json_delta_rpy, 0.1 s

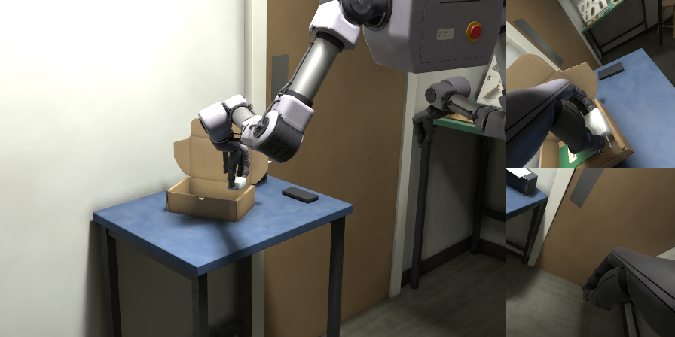R 313 -290 139, 2 -6 -100, 100 4 2, 0, tips 14 39 124, 21 49 125, 5 49 125, -11 51 122, -29 52 109. L 366 338 111, -1 0 -100, -60 80 0, 43, tips 15 -13 125, 23 -71 125, 5 -72 126, -12 -64 122, -32 -66 109. Base. Camera -1322 1207 796, 83 -45 -33, -48 -88 0

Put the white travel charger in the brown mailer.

{"left": {"position": {"x": 3.2, "y": 2.5, "z": 0.3}, "rotation": {"roll": -0.1, "pitch": -0.1, "yaw": 0.5}, "grip": 0.30}}
